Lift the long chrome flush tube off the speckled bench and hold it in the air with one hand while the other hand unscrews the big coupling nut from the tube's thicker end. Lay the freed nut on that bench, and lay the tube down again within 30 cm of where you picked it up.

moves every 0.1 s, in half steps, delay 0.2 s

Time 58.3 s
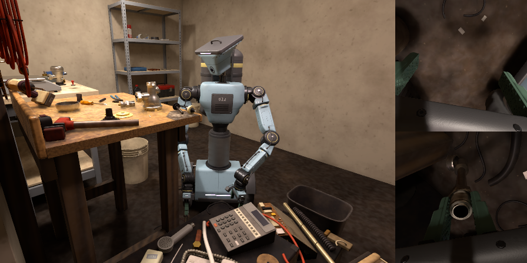C519 R486734535497587451505549587027e473639618 L562717537490599509480489597109e616621571

R520496498
R516498499
R514500499
R510500500
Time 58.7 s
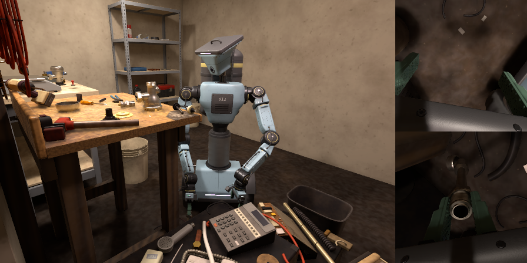C519 R491734535497587451505549587027e477639618 L562717537490599509480489597109e616621571

R508498500
hold
hold
hold
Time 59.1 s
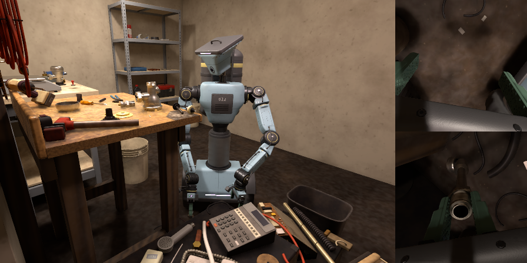C519 R492734535497587451505549587027e478639617 L562717537490599509480489597109e616621571

hold
hold
hold
hold
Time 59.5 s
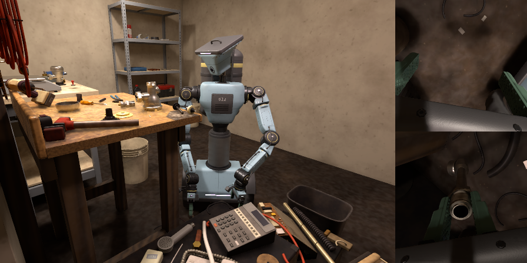C519 R492734535497587451505549587027e478639617 L562717537490599509480489597109e616621571

hold
hold
hold
hold
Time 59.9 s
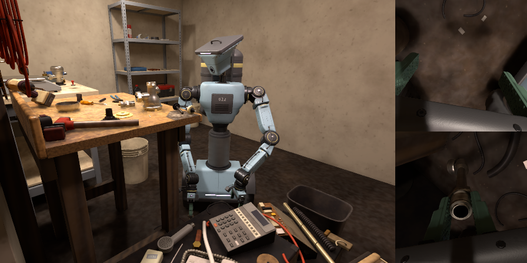C519 R492734535497587451505549587027e478639617 L562717537490599509480489597109e616621571

R503498497
R509498496
R513498495
R516498497
R518498498
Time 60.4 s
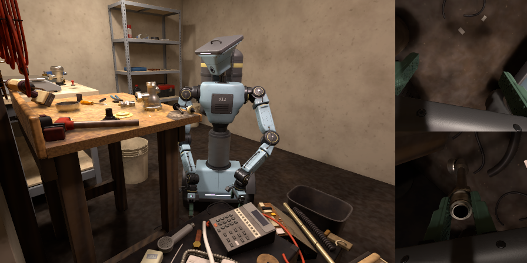C519 R494734534497587451505549587027e479639617 L562717537490599509480489597109e616621571

R520498498
R522498497
R524498497
R522498497
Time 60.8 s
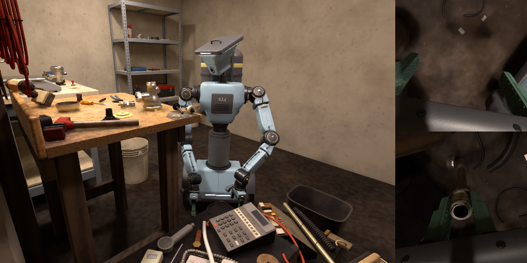C519 R498734534497587451505549587027e483639616 L562717537490599509480489597109e616621571

R522498497
R522498497
R522498497
R520498498
